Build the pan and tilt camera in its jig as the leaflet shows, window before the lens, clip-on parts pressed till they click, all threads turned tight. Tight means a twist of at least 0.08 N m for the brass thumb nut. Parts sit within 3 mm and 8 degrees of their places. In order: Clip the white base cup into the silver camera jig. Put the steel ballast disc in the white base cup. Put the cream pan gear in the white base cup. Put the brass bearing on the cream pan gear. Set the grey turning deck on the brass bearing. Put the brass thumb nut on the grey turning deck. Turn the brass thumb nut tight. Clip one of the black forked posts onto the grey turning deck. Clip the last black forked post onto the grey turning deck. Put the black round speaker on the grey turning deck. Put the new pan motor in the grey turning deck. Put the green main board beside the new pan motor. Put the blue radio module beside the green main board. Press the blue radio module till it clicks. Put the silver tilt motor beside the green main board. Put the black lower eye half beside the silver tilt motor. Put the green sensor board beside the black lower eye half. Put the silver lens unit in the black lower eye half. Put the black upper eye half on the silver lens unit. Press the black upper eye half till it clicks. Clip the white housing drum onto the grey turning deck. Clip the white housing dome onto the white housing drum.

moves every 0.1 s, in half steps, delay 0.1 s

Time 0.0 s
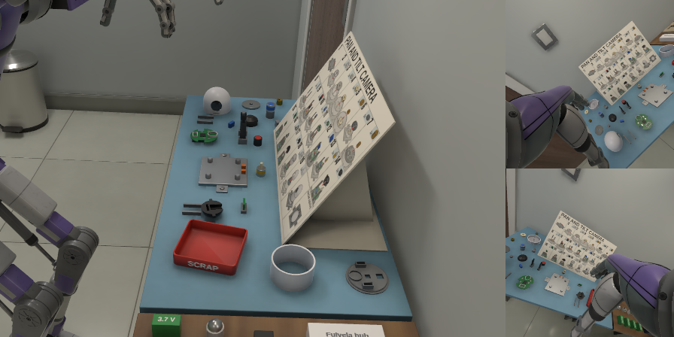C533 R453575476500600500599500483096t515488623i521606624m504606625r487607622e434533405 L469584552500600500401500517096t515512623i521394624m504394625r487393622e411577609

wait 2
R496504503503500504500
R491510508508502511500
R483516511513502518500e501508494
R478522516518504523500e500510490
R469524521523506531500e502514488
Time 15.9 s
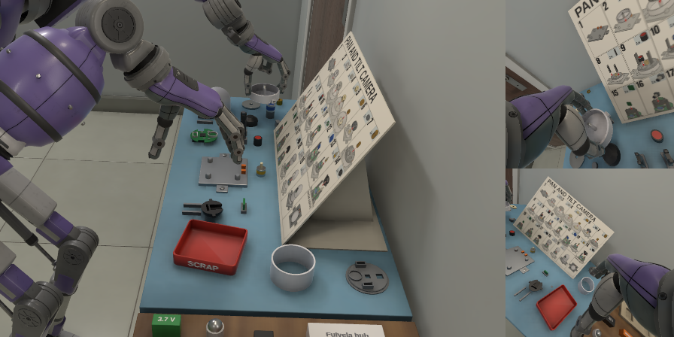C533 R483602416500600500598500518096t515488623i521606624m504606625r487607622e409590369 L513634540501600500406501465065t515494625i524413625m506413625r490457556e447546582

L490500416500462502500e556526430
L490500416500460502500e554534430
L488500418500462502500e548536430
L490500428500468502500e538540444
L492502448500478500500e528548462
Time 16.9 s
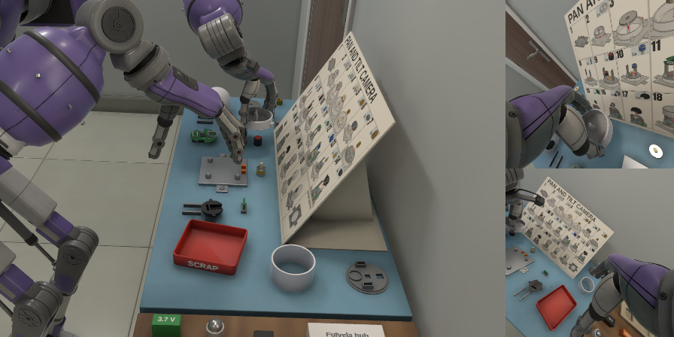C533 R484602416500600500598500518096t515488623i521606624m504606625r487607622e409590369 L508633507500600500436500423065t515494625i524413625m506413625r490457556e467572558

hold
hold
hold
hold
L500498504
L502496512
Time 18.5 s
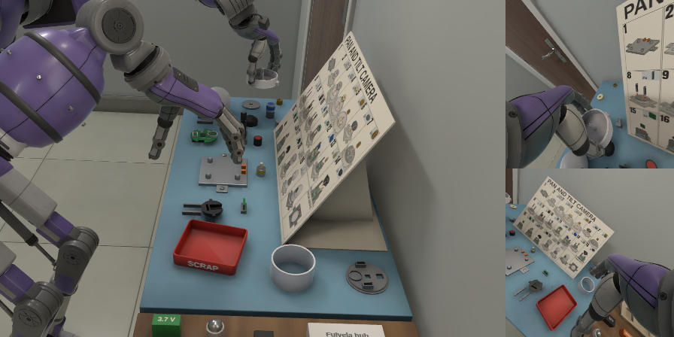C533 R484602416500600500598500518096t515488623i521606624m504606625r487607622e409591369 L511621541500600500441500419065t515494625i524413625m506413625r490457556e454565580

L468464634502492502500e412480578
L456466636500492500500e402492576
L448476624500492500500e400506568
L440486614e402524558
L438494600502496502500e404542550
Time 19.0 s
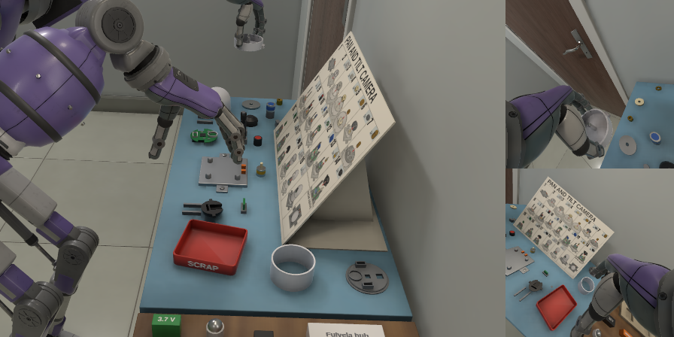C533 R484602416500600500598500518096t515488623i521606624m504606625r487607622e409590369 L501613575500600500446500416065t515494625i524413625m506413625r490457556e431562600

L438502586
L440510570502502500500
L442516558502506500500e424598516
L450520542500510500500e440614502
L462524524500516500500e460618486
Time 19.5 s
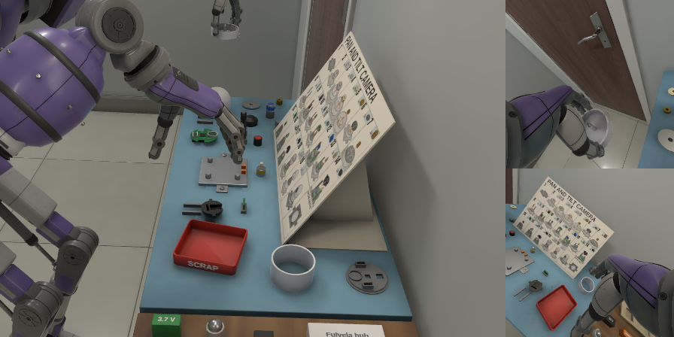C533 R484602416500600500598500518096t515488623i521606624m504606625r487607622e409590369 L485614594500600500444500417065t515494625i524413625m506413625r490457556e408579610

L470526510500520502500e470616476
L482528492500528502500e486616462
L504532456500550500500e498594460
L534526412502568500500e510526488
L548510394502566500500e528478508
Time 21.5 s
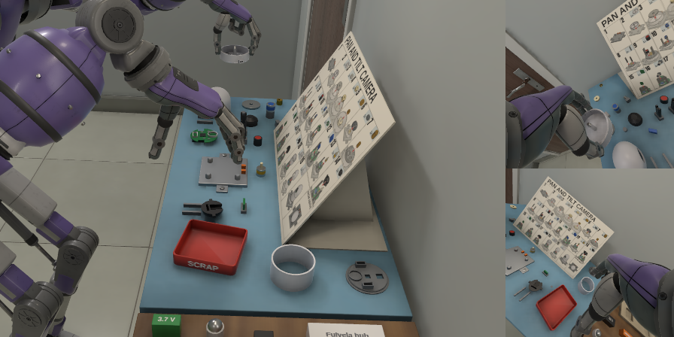C533 R484602416500600500598500518096t515488623i521606624m504606625r487607622e409590369 L494618562500600499402500481065t515494625i524413625m506413625r490457556e419607599

L500510458502484500500
L498514440500476500500e546494482
L498518426500470500500e560488474
L498520420500466500500e572492460
L498518422500468500500e574490452
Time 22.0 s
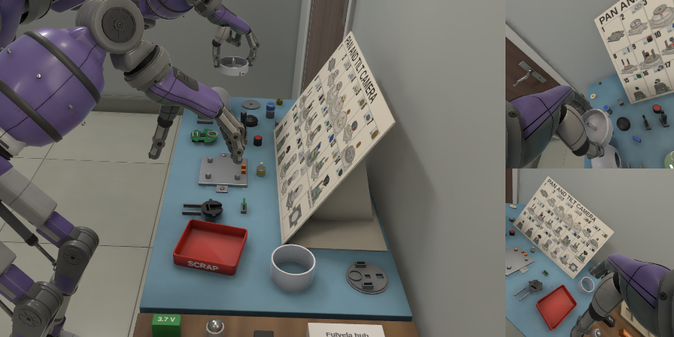C533 R484602416500600500598500518096t515488623i521606624m504606625r487607622e409590369 L494622547500600500409500459065t515494625i524413625m506413625r490457556e432606592

L498516428500472500500e568466466
L498516434498476502500e564434476
L498516436498474502500e566416474
L498516438498474500500e566416460
L498518430500472500500e570418446
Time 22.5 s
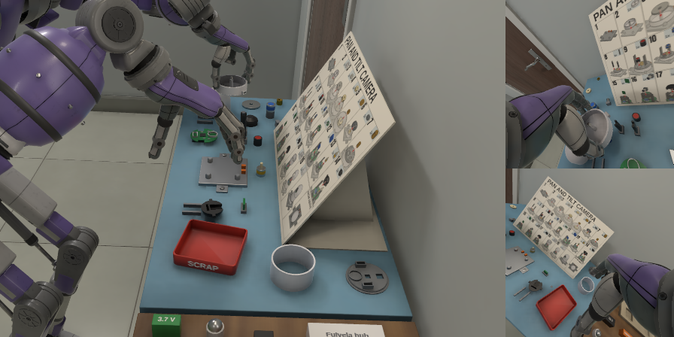C533 R484602416500600500598500518096t515488623i521606624m504606625r487607622e409590369 L493625531500600500420500440065t515494625i524413625m506413625r490457556e446595586

L498520422500468502500e572426424
L498520416500464502500e570434402
L498520412500462500500e562450390
L496522410500462500500e550464388
L496524410500464500500e540468382
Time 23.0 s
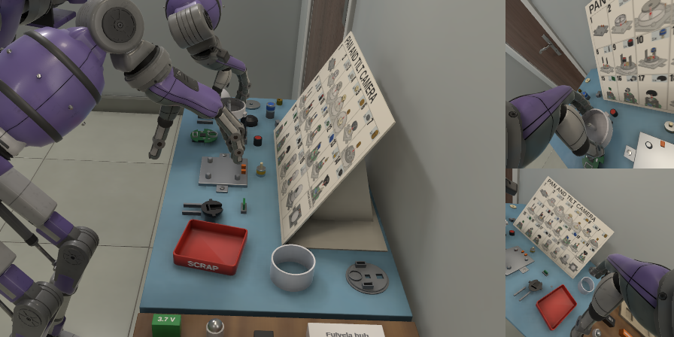C533 R484602416500600500598500518096t515488623i521606624m504606625r487607622e409590369 L493631508500600500444500417065t515494625i524413625m506413625r490457556e466576559

L496528410500464500500e528470386
L498534412498464500500t504456490e520476380
L498538418498466500500e510478388
L498538436500474500500e502484408
L500532456498482500500e498492434
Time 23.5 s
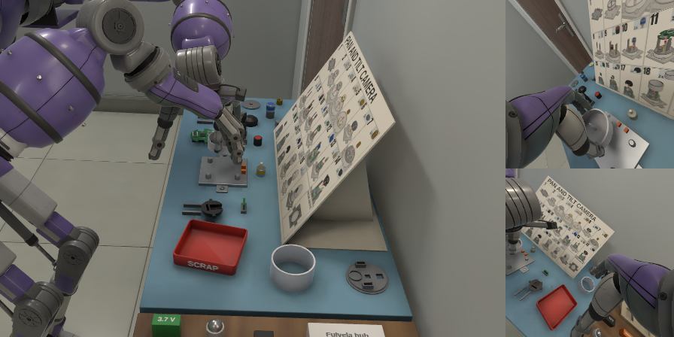C533 R484602416500600500598500518096t515488623i521606624m504606625r487607622e409591369 L492639488499600500470500405065t515494625i524413625m506413625r490457556e471571535

L498532480e498504470
L500526494e500512488
L500520500
L500512500
L500502500500500498500
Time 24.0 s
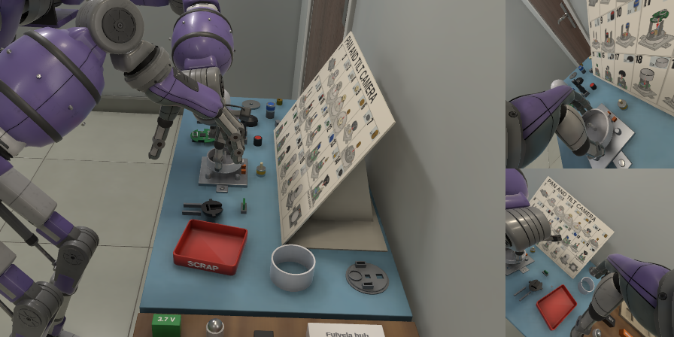C533 R484602416500600500598500518096t515488623i521606624m504606625r487607622e409590369 L492646484499600500475499403065t516494625i524413625m506413625r490457556e470572526

hold
L500500500
hold
hold
L500500500
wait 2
L500502500
L498504502500500502500
L498506502
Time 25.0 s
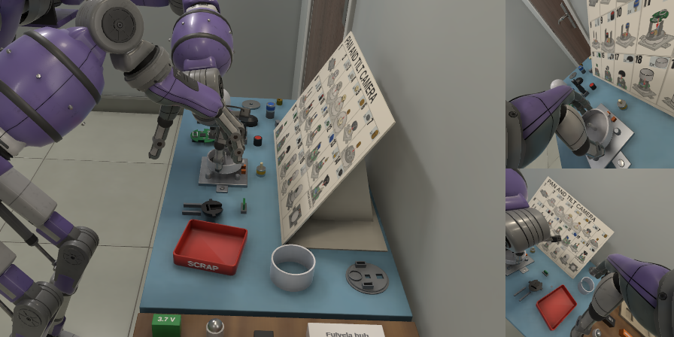C533 R484602416500600500598500518096t515488623i521606624m504606625r487607622e409590369 L492646484500600500475500403065t516494625i524413625m506413625r490457556e470572526

L498508502
L500510502
L500510500
L500510500
L500510500
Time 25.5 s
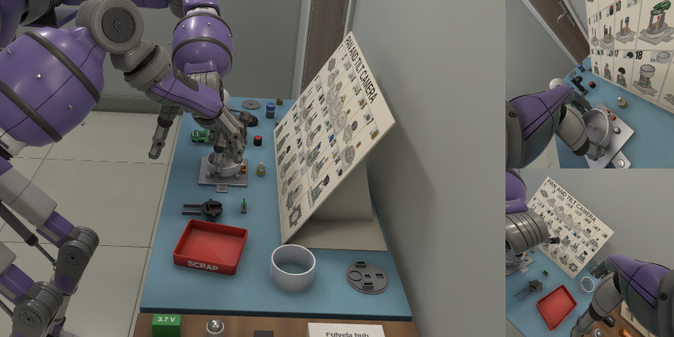C533 R484602416500600500598500518096t515488623i521606624m504606625r487607622e409590369 L492649484499600500475500403065t516494625i524413625m506413625r490457556e470574526

L500508500
hold
hold
L500502500500494500500t502456490
L500502500500488500500
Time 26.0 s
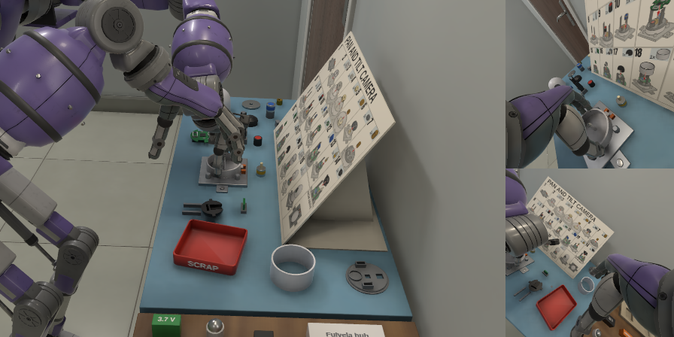C533 R484602416500600500598500518096t515488623i521606624m504606625r487607622e409590369 L492650484499600500476500403065t515494625i524414625m506413625r490457556e470574526

hold
hold
hold
L498502500500510500500
L498502500500520500500
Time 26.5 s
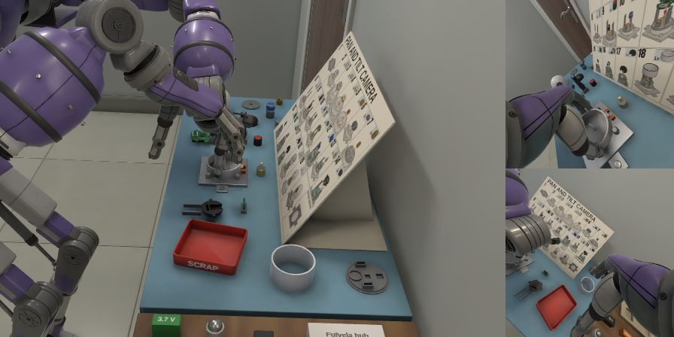C533 R484602416500600500598500518096t515488623i521606624m504606625r487607622e409590369 L492650484499600500479500402065t514494624i524414625m507413625r490457556e470575525

L500502500500516500500
L500502500
hold
hold
L500502500498496500500
L500502500498492500500
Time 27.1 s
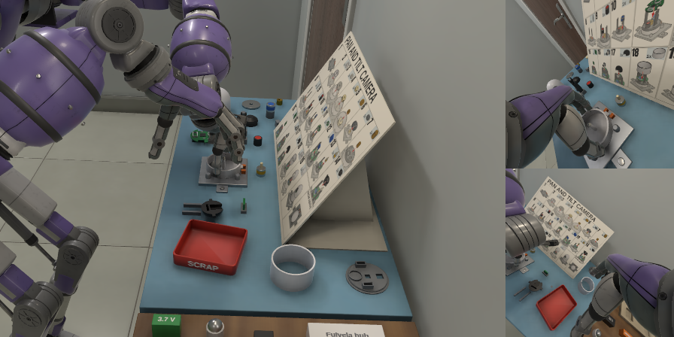C533 R484602416500600500598500518096t515488623i521606624m504606625r487607622e409590369 L492650484499600500471500404065t516494625i524414625m506413625r490457556e470574526

L500506498500492500500
L500512498
L500516500
L500520500
L500526500
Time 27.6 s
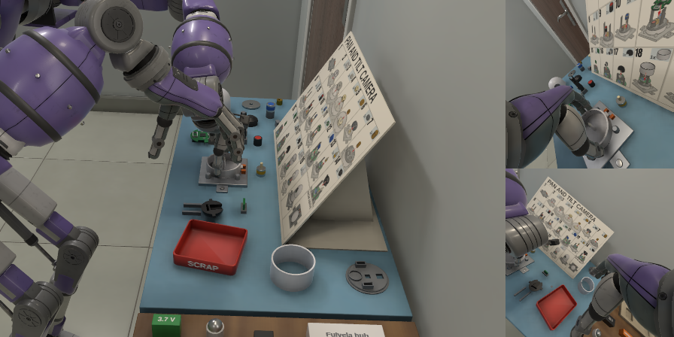C533 R483602416500600500598500518096t515488623i521606624m504606625r487607622e409590369 L492650484500600500476500403065t514494624i524414625m506413625r490457556e470575526

L498528500t504455490i498521498m499522496
L498528500
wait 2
L498516500
L498506500
L498498500e500490500
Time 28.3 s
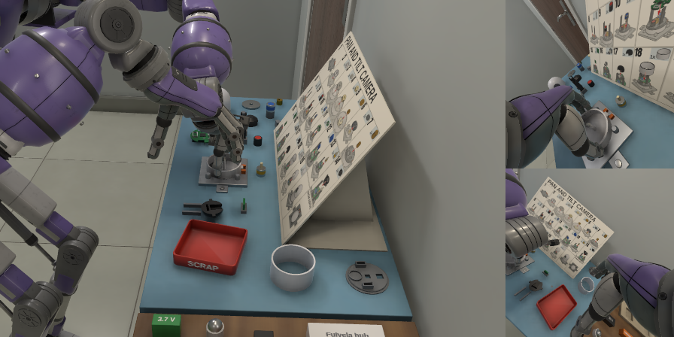C533 R483602416500600500598500518096t515488623i521606624m504606625r487607622e409590369 L492650484500600500475500403065t514494624i524414625m506414625r490457556e470575526

L498490500
L498488500
hold
hold
L500494500t502465495i499517499m500517497
L500496500t500488500i499506500m500506499
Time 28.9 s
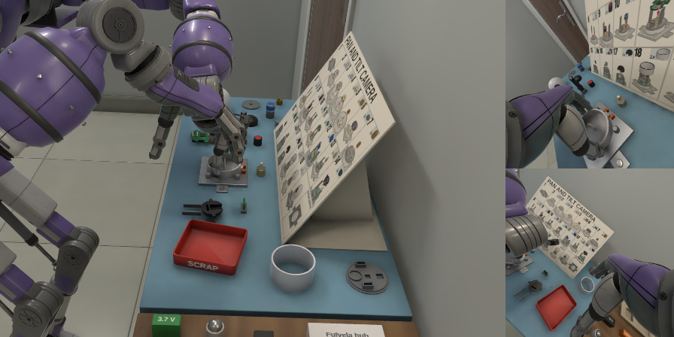C533 R484602416500600500598500518096t515488623i521606624m504606625r487607622e409590369 L492650484499600500475500403066t515494624i524414625m506413625r490457556e470574526

Lt500501500i500499500m500499500
Lt500501500i500499500m500499500
Lt500501500i500498500m500498500
Lt500501500i500498500m500498500
L500494500t500505499i500494500m500495500r500501502
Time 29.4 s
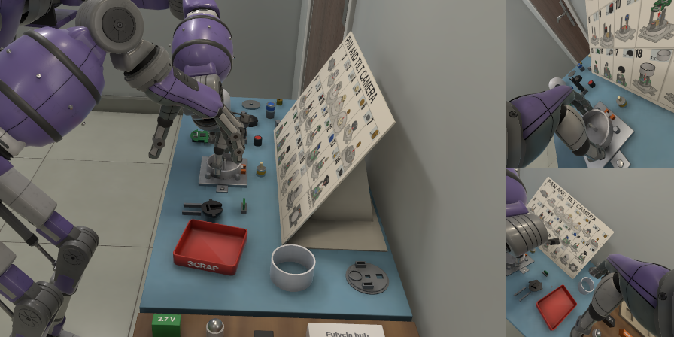C533 R484602416500600500598500518096t515488623i521606624m504606625r487607622e409590369 L492649484499600500475500403072t515498624i524411625m506411625r490457556e470574526

L500486500t500508500i499490500m500490500r500501505
L500468500t500506500i499493500m500493500r500501505
L498454500t500502500i500498500m500498500r500501506
L500454500t500499500r500501505
L500462500r500501504
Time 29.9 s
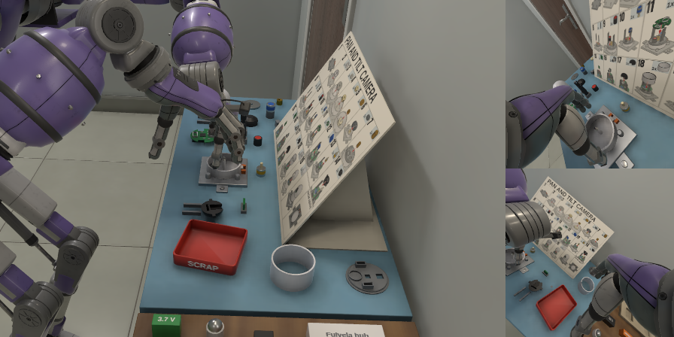C533 R484602416500600500598500518096t515488623i521606624m504606625r487607622e409590369 L492642484499600500475500403086t515504624i524403626m506403625r490459563e470571527

L500480500t500499500i500501500
hold
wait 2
Li499499500m500501500
Lt500502500i497497500m499514498
Lt501505500i495494499m499540482
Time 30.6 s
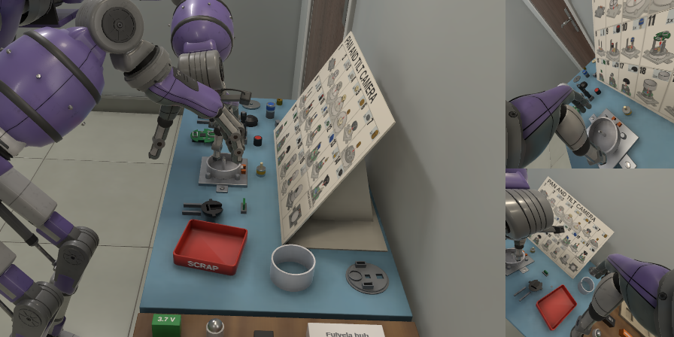C533 R484602416500600500598500518096t515488623i521606624m504606625r487607622e409590369 L492638484499600500475500403083t515503624i523402626m506408625r490460565e470568528

Lt500508499i493493498m499546464
Lt500507499i494494499m501533454
Lt500504499i498496499m500513473
Li499499500m501503490
Lm501501495
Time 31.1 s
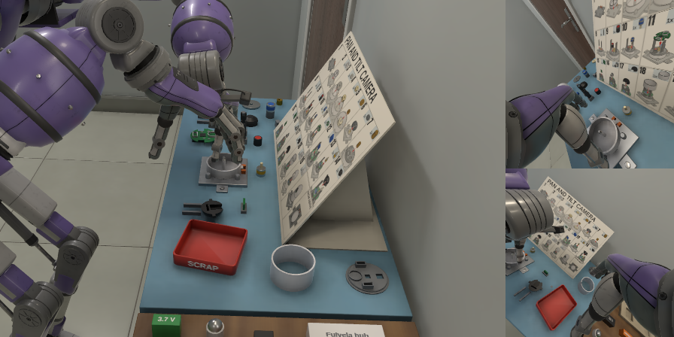C533 R484602416500600500598500518096t515488623i521606624m504606625r487607622e409590369 L492639484499600500475500403072t515512623i516395624m506456579r490460565e470568528

hold
L502498506500502500500t500490502i499506502
L504496518500504500500t500488502i499511502m500500499e500486514
L506494538500506500500t500489501i500511501e498468530
L510490560500508500500t500491498i500511497e496460552
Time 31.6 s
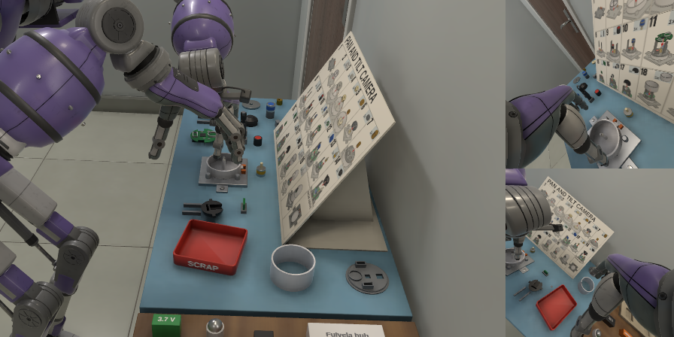C533 R484602416500600500598500518096t515488623i521606624m504606625r487607622e409591369 L492638487499600500473500404057t515502625i515404626m507457574r490460565e470567529

L514488578500512500500t500491492i500510491e494470570
L516488594500514502500t500489486i500508490e488476592
L518490600500516502500t500497494i500504492e482480598
L518492604500516500500t500497493i500503494e476486600
L520494602500516498500t500494497i500506498m500500499
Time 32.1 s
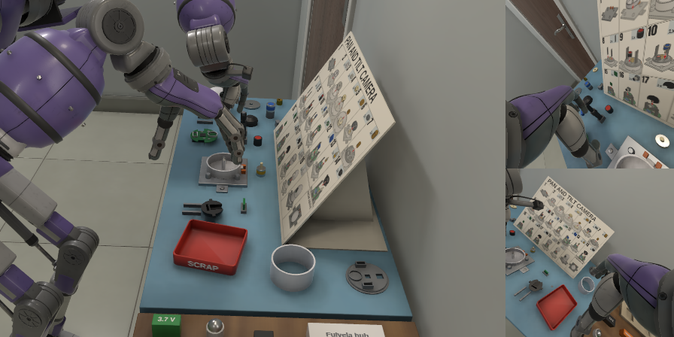C533 R484602416500600500598500518096t515488623i521606624m504606625r487607622e409591369 L496635509499600500462499407037t515489615i515417614m506457574r490460565e468560549

L518500602500514500500t499498497i500501498m499500500
L518500608502516500500t500501499
L520498604502516500500m500500501
L518498604500516500500
L518500602500516500500
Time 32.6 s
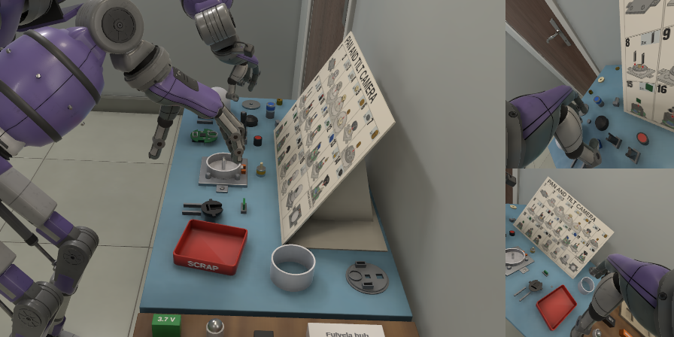C533 R484602416500600500598500518096t515488623i521606624m504606625r487607622e409590369 L501635538499600500448499415035t515488611i515419612m506457575r490460565e455560578

L518500604500516498500
L520500604500516498500e434530574
L516516594500514498500e442540560
L514544576502510500500e460536540
L510564552502508500500e480526518
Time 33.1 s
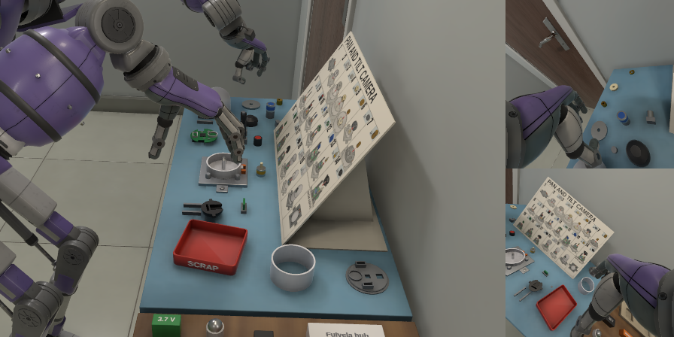C533 R483602416500600500598500518096t515488623i521606624m504606625r487607622e409590369 L505637561499600500438499422035t515488611i515419612m506457575r490460565e441565593

L506568528e494530506
L502560512500502498500e502530500
L500546504e506524496
L500530500
L500520498
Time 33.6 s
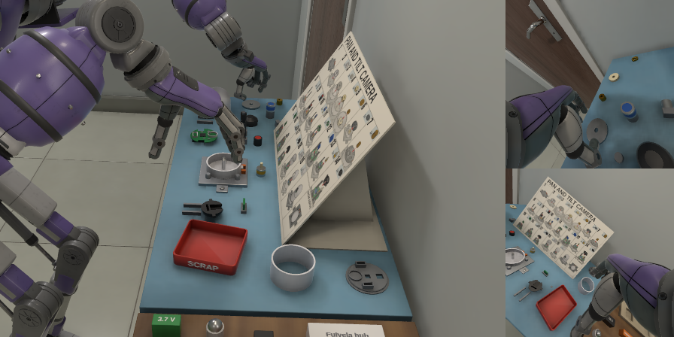C533 R484602416500600500598500518096t515488623i521606624m504606625r487607622e409590369 L506652567499600500436500423035t515488611i515419612m506457575r490460565e440573595

L500510498
L500504500
hold
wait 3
L500510500
L498518500
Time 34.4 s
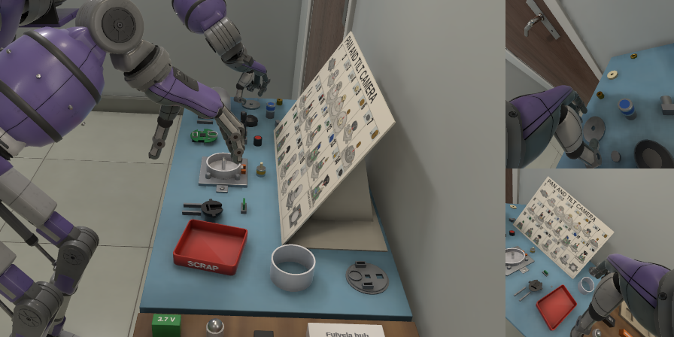C533 R484602416500600500598500518096t515488623i521606624m504606625r487607622e409590369 L506654567500600500436500423035t515488611i515419612m506457575r490460565e440574595

L498520500
L500516500
L500512500
L500508500
L500504500
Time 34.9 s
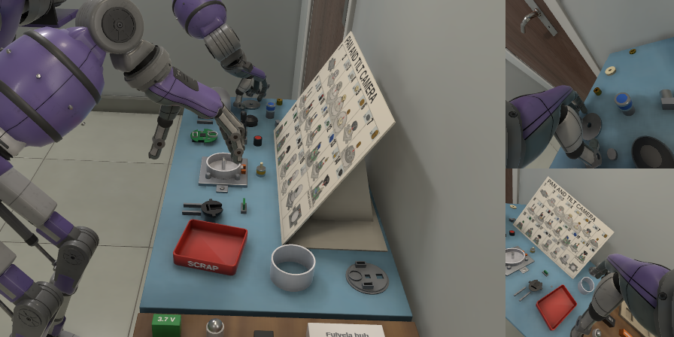C533 R484602416500600500598500518096t515488623i521606624m504606625r487607622e409590369 L506658567500600500436500423035t515488611i515419612m506457575r490460565e441575594

L500504500500498500500
hold
hold
Lt501497496i501503496
L500506500t501495496i501505496
Li501505497
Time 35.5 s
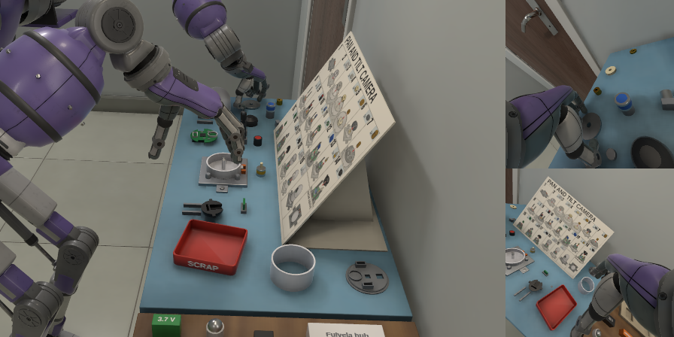C533 R484602416500600500598500518096t515488623i521606624m504606625r487607622e409590369 L506658567500600500436500423032t516486608i516421609m506457575r490460565e442575594

L500502500t501495499i501504500
Lt500499500i500501500
Lt500496500i500504499m500500498r500500499
Lt500496499m500500497r500500498
Lt501495499i501505499m500500497r500500497
Lm500500497
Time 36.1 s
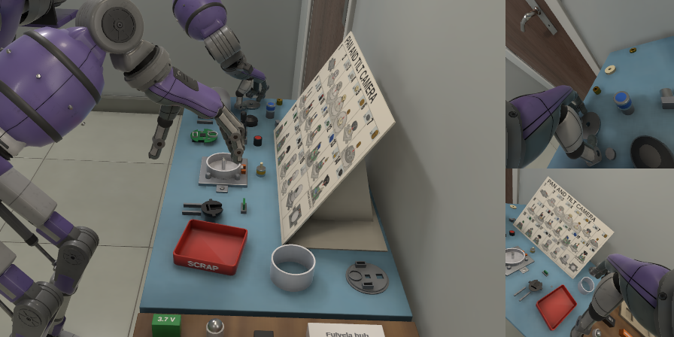C533 R484602416500600500598500518096t515488623i521606624m504606625r487607622e409590369 L506659567500600500436500423027t516482607i516424608m506456572r490460564e442575594

Lr500499498
Lt500495499i501506498m500500498
hold
Lt500494499i501507498m500500498r500500498
L500498500
L500494500t500492498i501509497m500500497r500499498
L500488500
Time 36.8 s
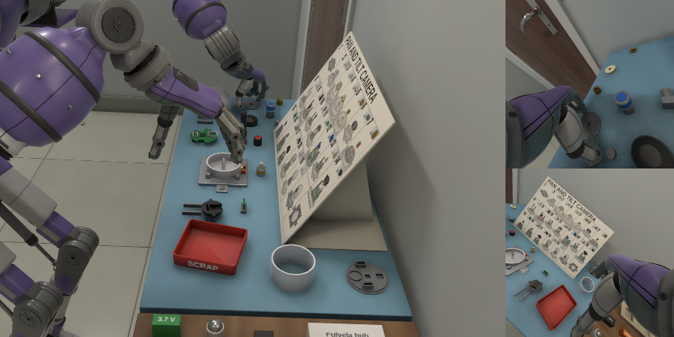C533 R484602416500600500598500518096t515488623i521606624m504606625r487607622e409590369 L506658567500600500436500423027t516482607i516424608m506456567r490458560e441575594

L502484500t500491498i501510497m500499498r500499498
L502478500
L500470500t500490497i502511496m500499498r500500498
L498450500
L498432498e484478512
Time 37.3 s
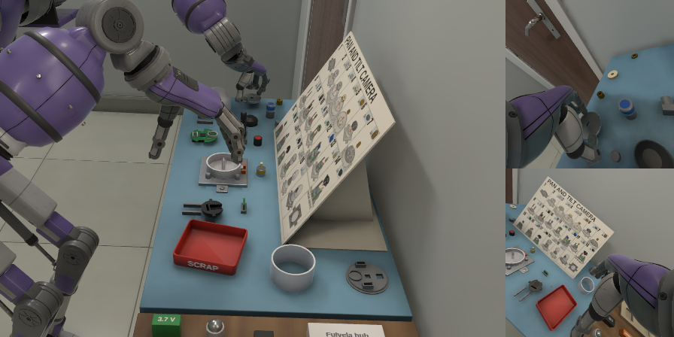C533 R484602416500600500598500518096t515488623i521606624m504606625r487607622e409590369 L506651567500600500436500423027t517482607i516424608m506455564r490458557e439573596

L498420490500504500500e484472512
L496418474498508500500t500489497i502512496m500500499r500499499e492472508
L490444444498518498500e502482496
L486476416498526498500e518490486
L482498400498530498500e530494478
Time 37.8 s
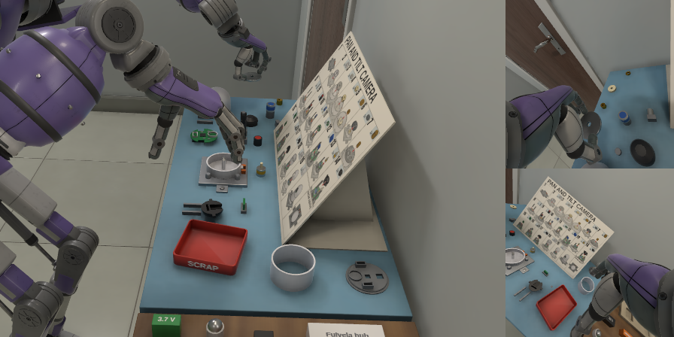C533 R484602416500600500598500518096t515488623i521606624m504606625r487607622e409590369 L504635556501600499428500431027t517482607i516424608m506455563r490457556e439568596

L482502398496530498500e534494472
L482500398496530498500e536494470
L482500398496532498500e538494464
L482502398496532498500e540494462
L482502398494530498500e540496458
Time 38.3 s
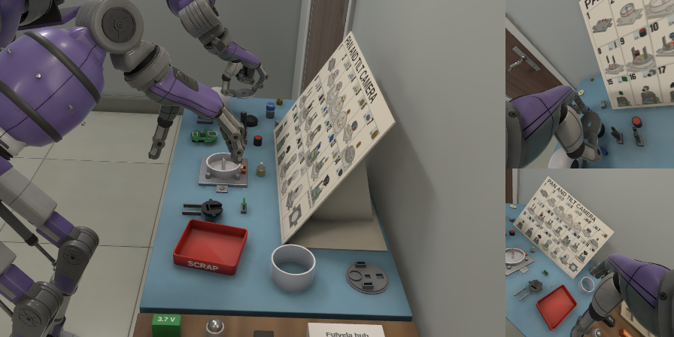C533 R484602416500600500598500518096t515488623i521606624m504606625r487607622e409590369 L500636530503600496412500453027t517482607i516424608m506455563r490457556e448567587

L482500400494530498500e540496456
L482500400494530500500e536496452
L482504398496532500500e540498444
L482508402496530498500e538502442
L482514400494530498500
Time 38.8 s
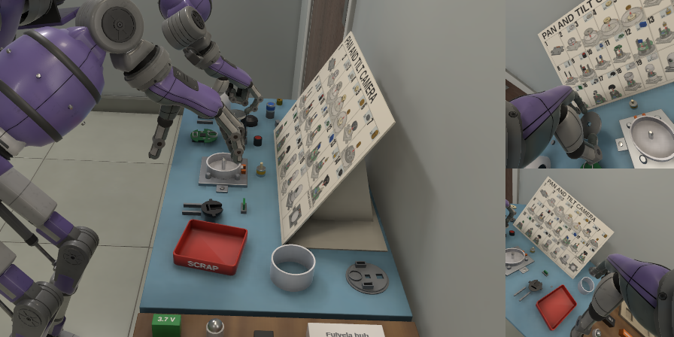C533 R484602416500600500598500518096t515488623i521606624m504606625r487607622e409590369 L496636506502600492403500476027t517482607i516424608m506455563r490457556e457566577

L484518406494528500500
L488522420496526500500
L488526436496520500500e520514456
L494526462496512500500
L496526482
